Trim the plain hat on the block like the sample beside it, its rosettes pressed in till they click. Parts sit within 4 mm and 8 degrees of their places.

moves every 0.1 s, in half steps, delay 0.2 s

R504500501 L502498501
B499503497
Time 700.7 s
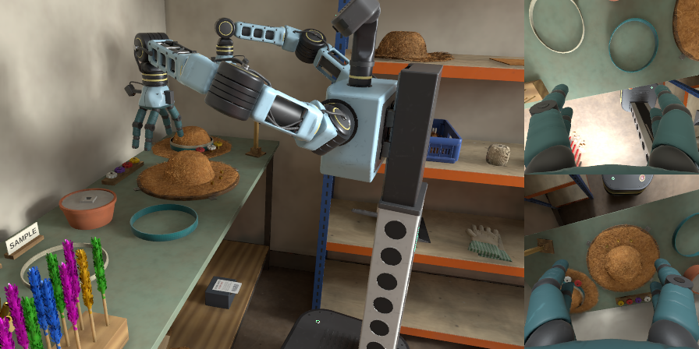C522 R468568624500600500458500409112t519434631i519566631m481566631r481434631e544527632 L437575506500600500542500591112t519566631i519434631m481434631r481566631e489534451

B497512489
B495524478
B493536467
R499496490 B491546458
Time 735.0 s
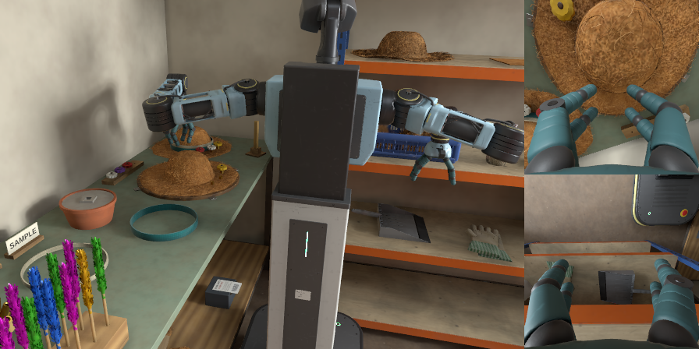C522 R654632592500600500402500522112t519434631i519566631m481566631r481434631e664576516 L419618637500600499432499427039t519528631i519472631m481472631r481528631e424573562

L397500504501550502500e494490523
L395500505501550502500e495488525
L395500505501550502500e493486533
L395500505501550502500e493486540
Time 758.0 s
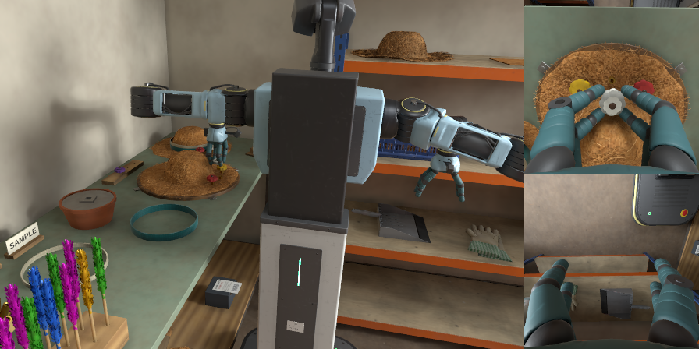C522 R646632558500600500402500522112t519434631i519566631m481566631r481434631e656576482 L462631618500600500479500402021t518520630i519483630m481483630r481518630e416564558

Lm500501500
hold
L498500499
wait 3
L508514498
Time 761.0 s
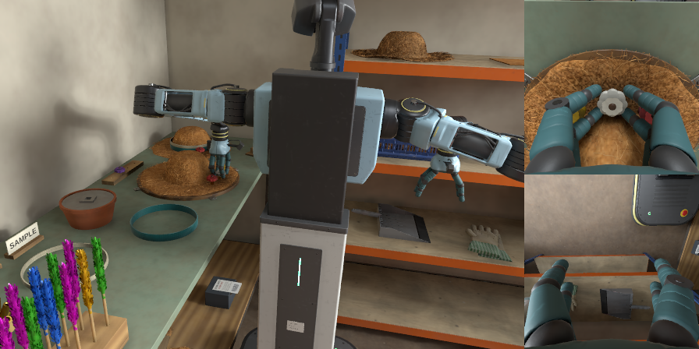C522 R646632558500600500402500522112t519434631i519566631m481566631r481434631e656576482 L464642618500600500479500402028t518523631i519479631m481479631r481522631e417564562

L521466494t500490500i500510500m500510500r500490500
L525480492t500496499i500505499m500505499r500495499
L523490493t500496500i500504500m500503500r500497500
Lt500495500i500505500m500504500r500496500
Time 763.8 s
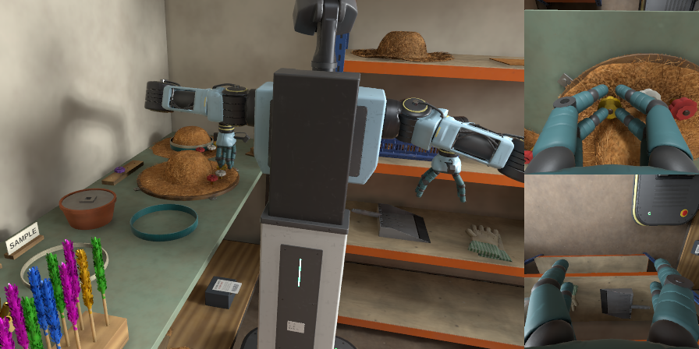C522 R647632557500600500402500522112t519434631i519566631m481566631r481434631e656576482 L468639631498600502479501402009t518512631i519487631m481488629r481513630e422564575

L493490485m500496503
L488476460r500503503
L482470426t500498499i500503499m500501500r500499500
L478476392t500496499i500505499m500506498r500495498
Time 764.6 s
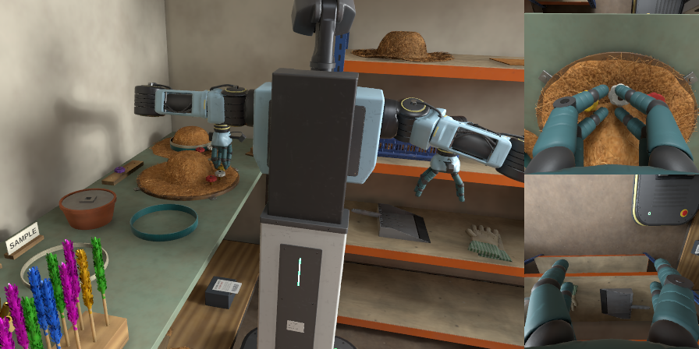C522 R646632558500600500402500522112t519434631i519566631m481566631r481434631e656576482 L465635615500600501479501402005t518511630i519490630m481489630r481511630e415564555

L492530459m500497501r500503501
L496534478
L497536490
L499540496r500506504
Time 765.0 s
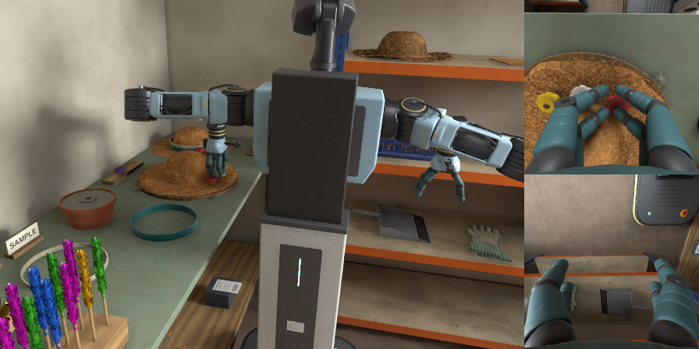C522 R646632558500600500402500522112t519434631i519566631m481566631r481434631e656576482 L462638604500600501479501402008t518512631i519488631m481488630r481509629e414564547

L499540502r500509506
L499538504r500512508
L496504507500500500500t500501500i500499500m500499501r500515509
L496504507r500517510
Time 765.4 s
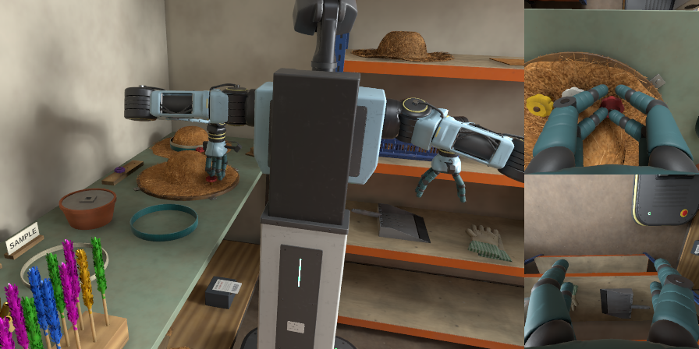C522 R647632557500600500402500522112t519434631i519566631m481566631r481434631e656576482 L462639602498600502479501402009t518512631i519488631m481487630r481504624e414564547

Lt500501500r500520511
Li500499500r500520510
Lr500520509
Lr500521508
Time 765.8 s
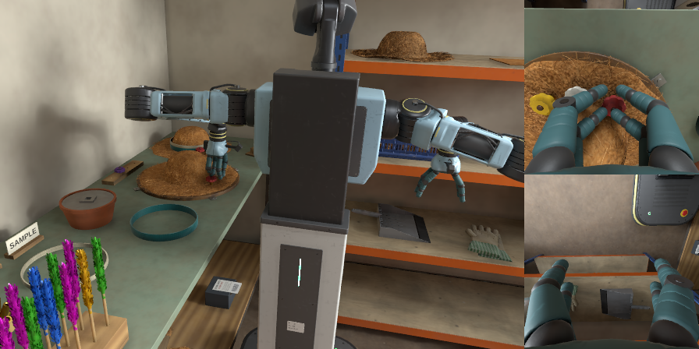C522 R647632557500600500402500522112t519434631i519566631m481566631r481434631e656576482 L462638603497600502479501402010t518513631i519487631m481486631r481507628e414564547

L496512499r500523508
L496512499r500524507
L496510499r500525507
L496508499r500526507
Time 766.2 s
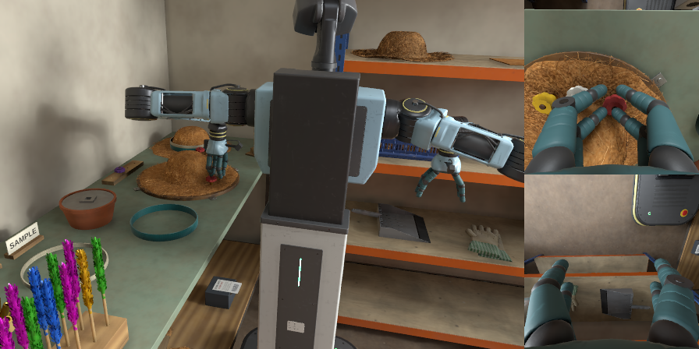C522 R647632557500600500402500522112t519434631i519566631m481566631r481434631e656576482 L462638603497600502479501402011t518513631i519486631m481486631r481508630e414564547

Lr500527506
L497506497r500528506
L497506497r500528505
Lr500504500
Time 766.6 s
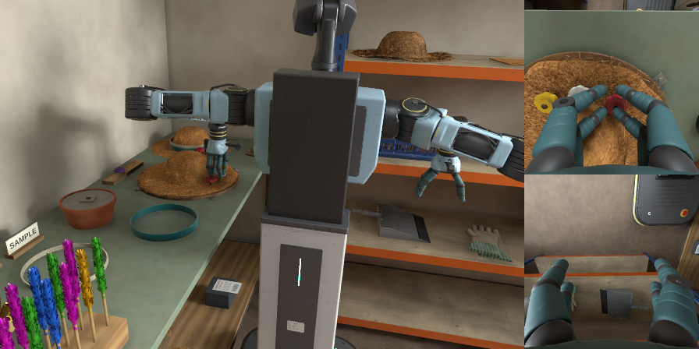C522 R647632558500600500402500522112t519434631i519566631m481566631r481434631e656576482 L462638604497600501479501402011t518513631i519486631m481486631r481521635e414564547

L500492500499500498500t500502500i500499500m500499500r500488496
L500478500497498497500r500483495
L498462501496492493500t500504500i500496500m500496500r500490496
L494444500494480494500
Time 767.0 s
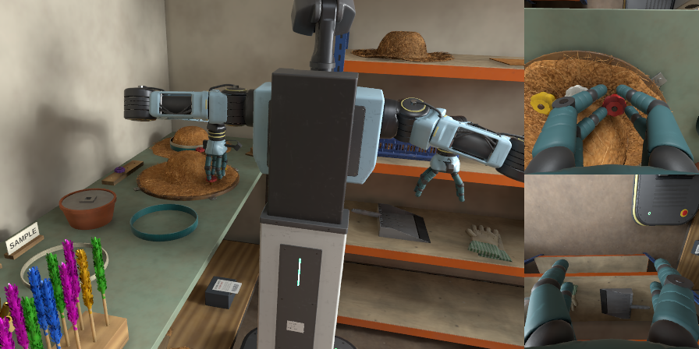C522 R646632558500600500402500522112t519434631i519566631m481566631r481434631e656576482 L462637603498600501479501402013t518515631i519486631m481486631r481522633e414564547

L489432499492468494500
L484426501491460497500
L476430503491454497500
L461440503489450497500
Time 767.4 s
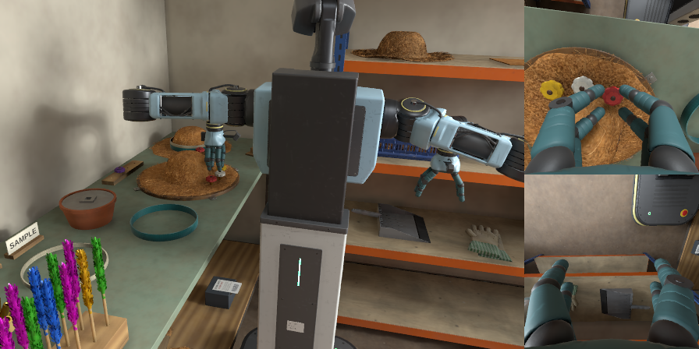C522 R646632558500600500402500522112t519434631i519566631m481566631r481434631e656576482 L461627604502600497493497400019t518518631i519482631m481482631r481518631e414563544

L447452506489450497500
L429466507489450497500e502510479
L416478507489450497500
L408488507489450497500
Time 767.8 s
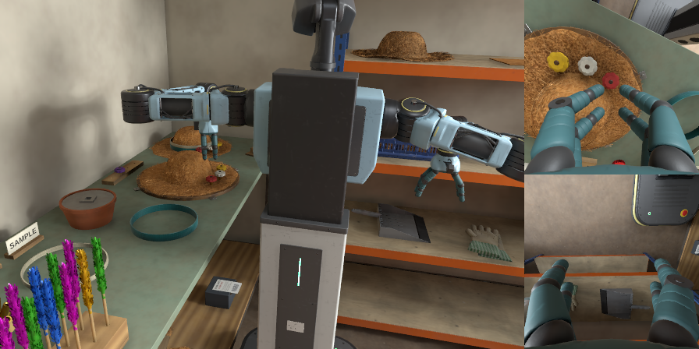C522 R646632558500600500402500522112t519434631i519566631m481566631r481434631e656576482 L453619605505600492521491403019t518518631i519482631m481482631r481518631e414564542

L406492508489450499500
L406494508489450499500
L408496507491452498500
L414496507491454498500
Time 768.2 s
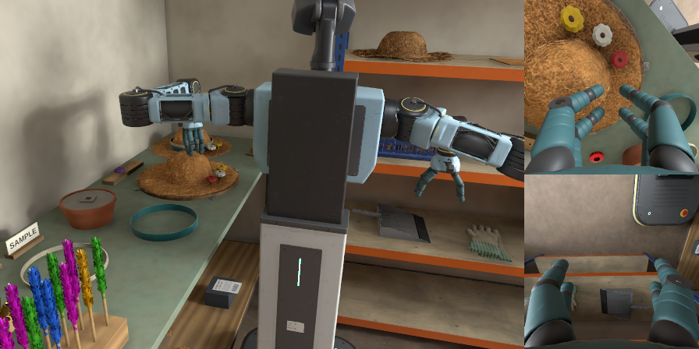C522 R646632558500600500402500522112t519434631i519566631m481566631r481434631e656576482 L439617606510599488546485413019t518518631i519482631m481482631r481518631e414564539

L424496504492460500500
L443498505494470500500
L461498501496480501500
hold
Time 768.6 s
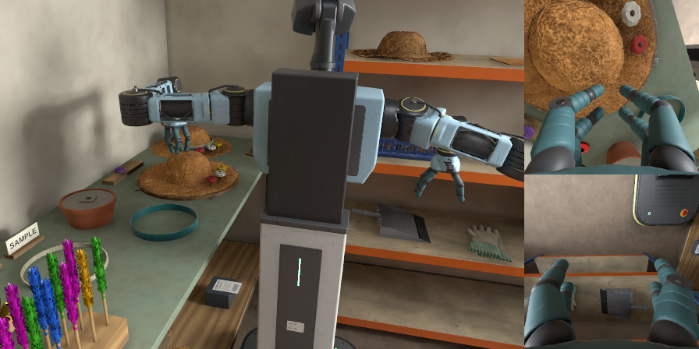C522 R646632558500600500402500522112t519434631i519566631m481566631r481434631e656576482 L426616607514598486565480427019t518518631i519482631m481482631r481518631e414564539

L491498498
hold
hold
L500500500
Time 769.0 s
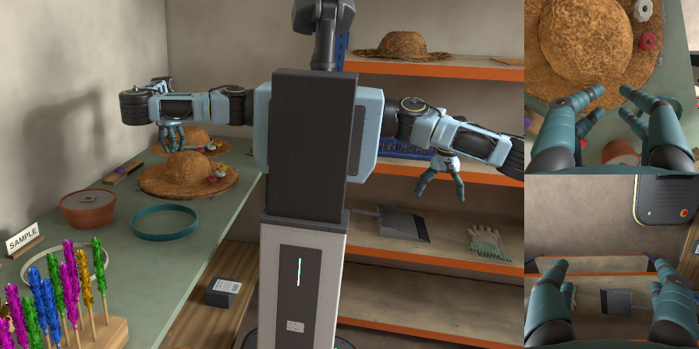C522 R646632558500600500402500522112t519434631i519566631m481566631r481434631e656576482 L423616607515598486568480430019t518518631i519482631m481482631r481518631e414563539

hold
B495500500
B485500501
B471499501
B458499502
B448498502
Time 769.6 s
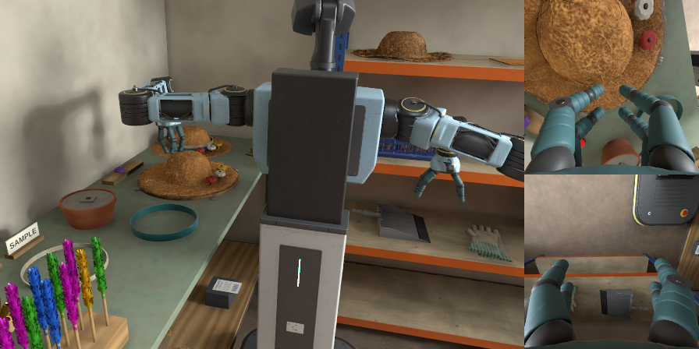C522 R646632555500600499402500522112t519434631i519566631m481566631r481434631e654576476 L422617604514598485569479430019t518518631i519482631m481482631r481518631e413563532

B441498502
B438498502
B438499502
B443499502
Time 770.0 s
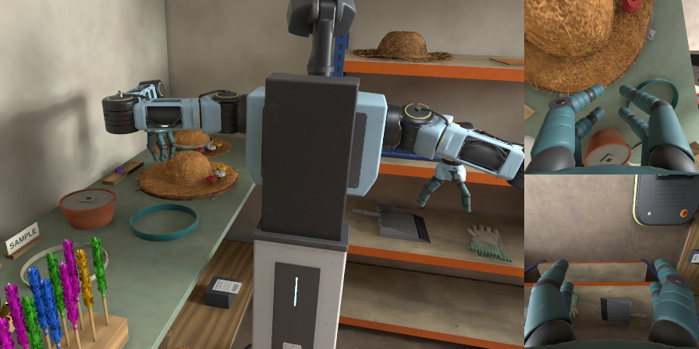C522 R641632532500600500402500521112t519434631i519566631m481566631r481434631e650576453 L417616580515598486569480430019t518518631i519482631m481482631r481518631e408563508

B450498501
B459498501
B471499501
B485500501
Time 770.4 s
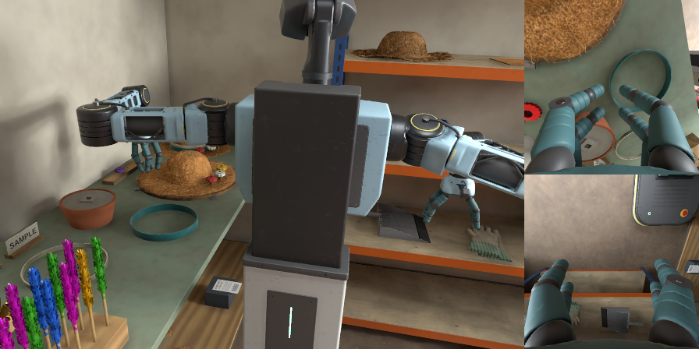C522 R636632509500600500402500521112t519434631i519566631m481566631r481434631e646576432 L412616556515598486569480431019t518518631i519482631m481482631r481518631e404563486

hold
hold
hold
hold
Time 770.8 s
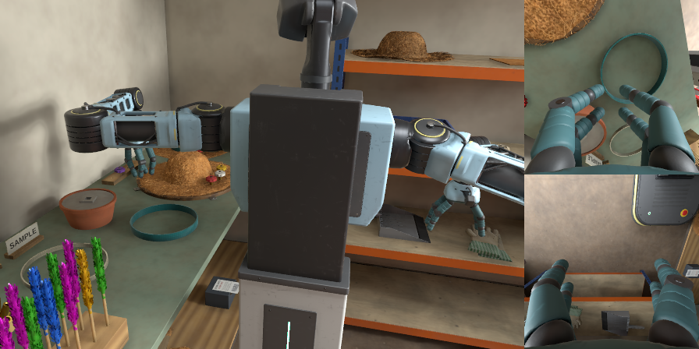C522 R635632504500600500402500521112t519434631i519566631m481566631r481434631e646576429 L411616550515598486569480431019t518518631i519482631m481482631r481518631e404563482

hold
hold
hold
L500502500t500499500i500501500m500502500r500498500
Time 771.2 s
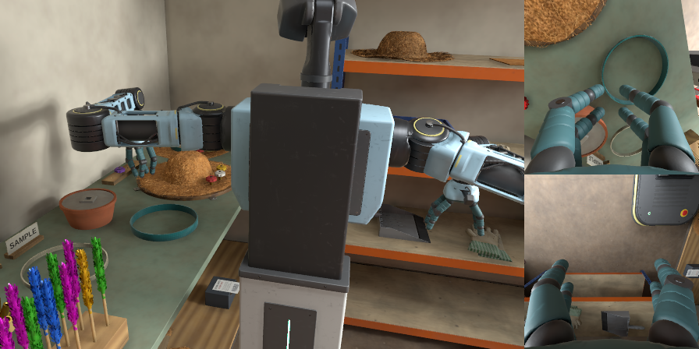C522 R635632504500600500402500521112t519434631i519566631m481566631r481434631e646576428 L411616550515598486569480431019t518518631i519482631m481482631r481518631e404563482

L502518499t500498500i500504499m500505499r500496499
L501542498t500496499i500507498m500508498r500492498
L501576498t500498499i500503499m500503499r500497499
L501604498t500500501i500499500m500498500r500501500
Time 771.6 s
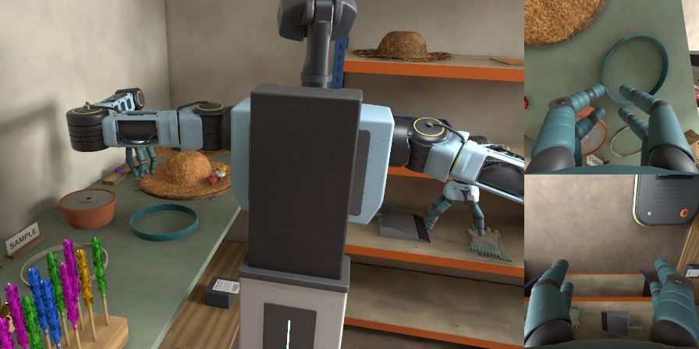C522 R635632504500600500402500521112t519434631i519566631m481566631r481434631e646576428 L411618551515598486569480431017t518516631i519484631m481484631r481516631e404563482

L503616497t500501501i500497501
L503614495m500497501r500503501
L501594496
L501574496e501508518
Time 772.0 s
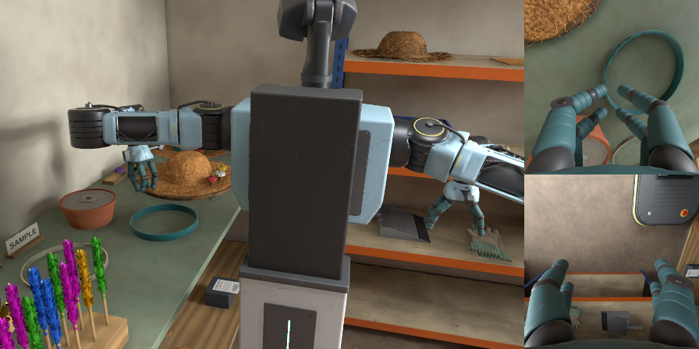C522 R635632504500600500402500521112t519434631i519566631m481566631r481434631e646576428 L412634550515598485569479431015t518516631i519485630m481485630r481515630e403563484

L501554498
L501538498
L499524498501500502500
hold
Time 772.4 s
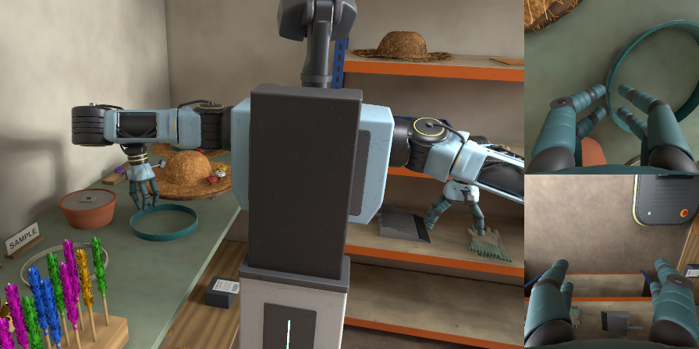C522 R635632504500600500402500521112t519434631i519566631m481566631r481434631e646576428 L412646550515598485569479431015t518516631i519484631m481484631r481516631e403564487

hold
Lt500494500i500504500m500505500r500495500
hold
Lt500494500m500505500
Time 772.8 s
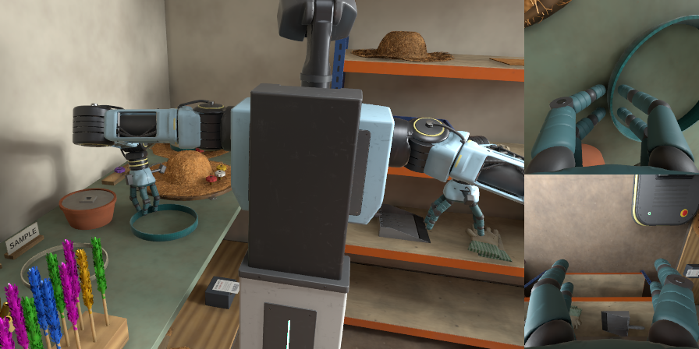C522 R635632504500600500402500521112t519434631i519566631m481566631r481434631e646576428 L412648550514598486569480431015t518516631i519484631m481484631r481516631e403564488

Lt500494500i500504500m500505500r500495500
Lt500494500i500504500m500505500r500495500
Li500504500m500505500r500495500
L502496499t500499499i500502500m500501500r500495500
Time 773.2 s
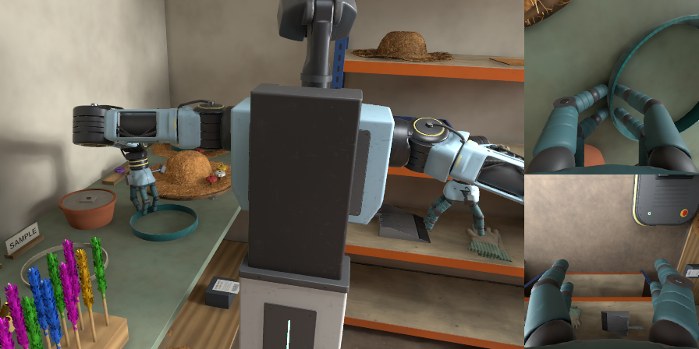C522 R635632504500600500402500521112t519434631i519566631m481566631r481434631e646576428 L412648550514598486569480431003t518508631i519489631m481490631r481510631e403564488

L502486499t500497498i500503499m500504498r500497499
L502472499t500494497i500507497m500508496r500493497
L499454498
L499444498
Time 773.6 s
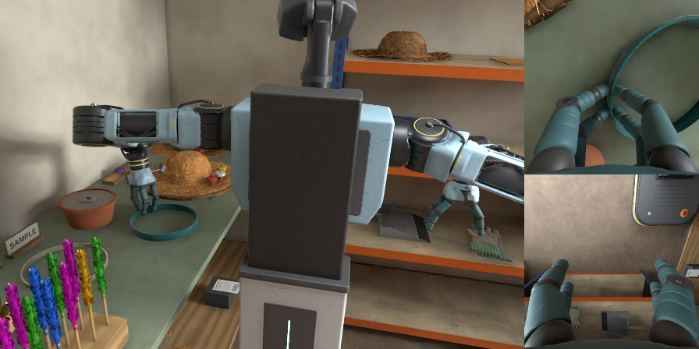C522 R635632504500600500402500521112t519434631i519566631m481566631r481434631e646576428 L412647550514598486570480431001t518507631i519489631m481490632r481508632e403564487

L499446498r500494497
L502458499
L502474499
hold
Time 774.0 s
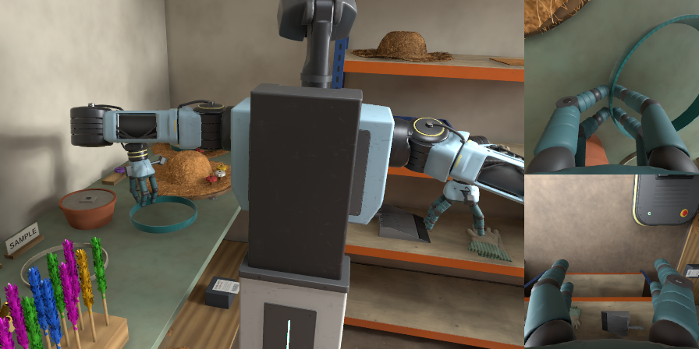C522 R635632504500600500402500521112t519434631i519566631m481566631r481434631e646576428 L412639550514598486570480431000t518506631i519490631m481491631r481508631e403563484

hold
hold
hold
hold
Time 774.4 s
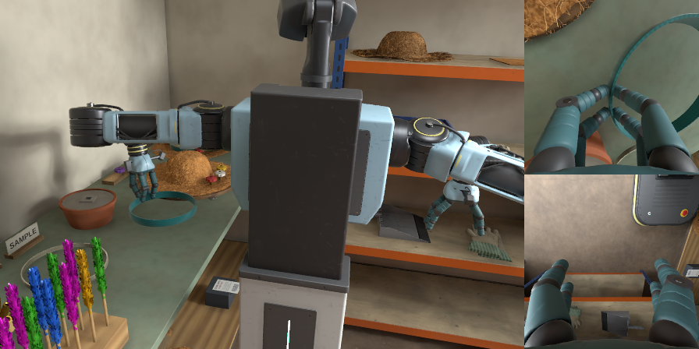C522 R635632504500600500402500521112t519434631i519566631m481566631r481434631e646576428 L412637550514598486569480431000t518506631i519490631m481491631r481508631e403563484

hold
hold
L502500499
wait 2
L501488502500494500500
L500472508500486500500
L501452516500474500500
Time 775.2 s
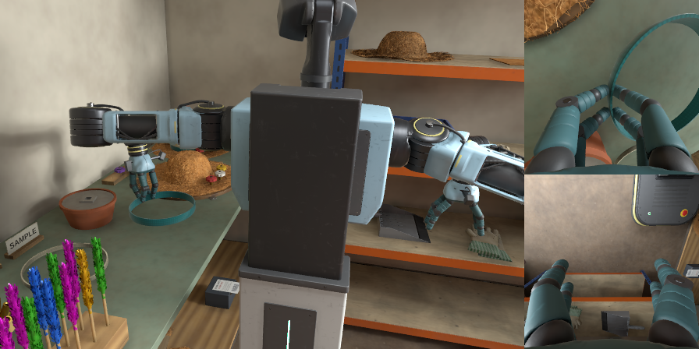C522 R635632504500600500402500521112t519434631i519566631m481566631r481434631e646576428 L412637550514598486570480431000t518506631i519490631m481491631r481508631e403563484

L501436525500464500500e501506502
L499428532500458500500
L501430539500454500500
L502438548499452498500
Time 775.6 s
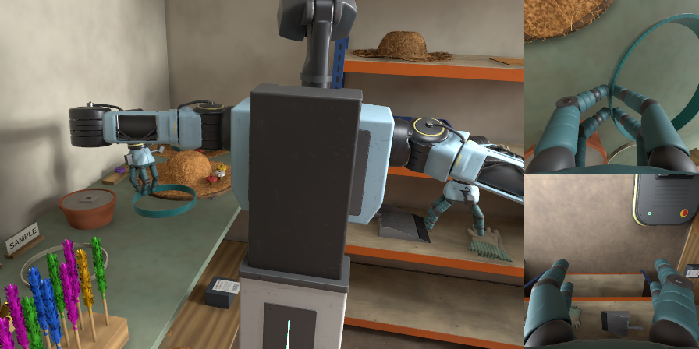C522 R635632504500600500402500521112t519434631i519566631m481566631r481434631e646576428 L412630553516598488579480442000t518506631i519490631m481492631r481508631e403564485

L500450556500452500500
L501462566500452500500
L502474575500452500500
L504486582502452499500
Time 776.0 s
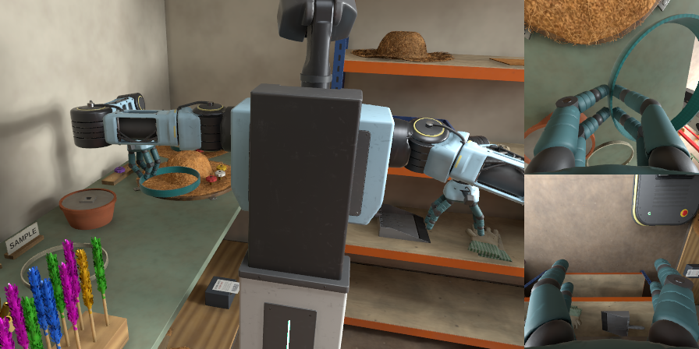C522 R635632504500600500402500521112t519434631i519566631m481566631r481434631e646576428 L412620561519598492591480465000t518506631i519490631m481492631r481508631e403563490

L503492587502452499500
L504496589502452499500t500496499i500507497
L502498589502452501500
L503500591502452501500
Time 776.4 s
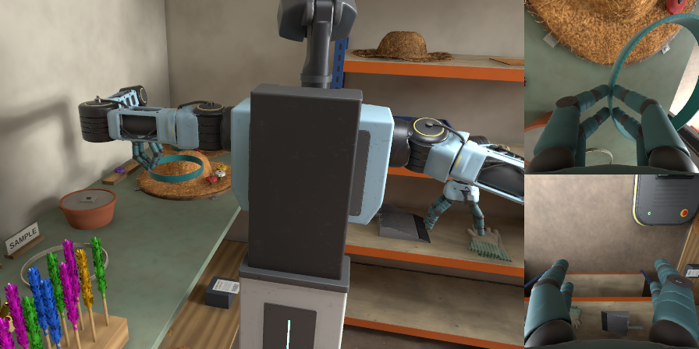C522 R635632504500600500402500521112t519434631i519566631m481566631r481434631e646576428 L413618575521598497597479490000t518506631i519490631m481492631r481508631e405563501

L503500591501452502500
L503498591501452502500
L502498589501452502500
L503500587502452501500e535496573
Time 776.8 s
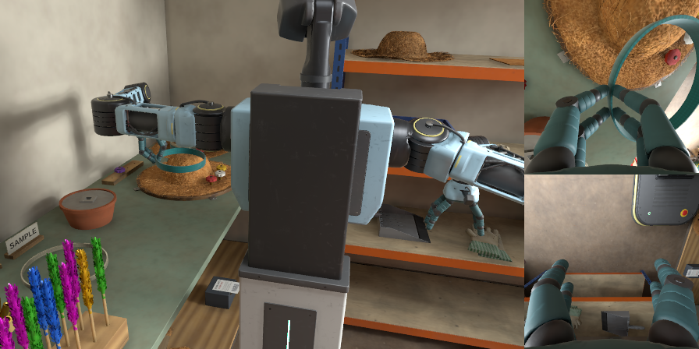C522 R635632504500600500402500521112t519434631i519566631m481566631r481434631e646576428 L413617590520598503596479517000t518506632i519490631m481492631r481508631e409562514

L502504583502452501500e538496570
L501516571502458501500e538498562
L498528557502466501500
L495548537502478501500
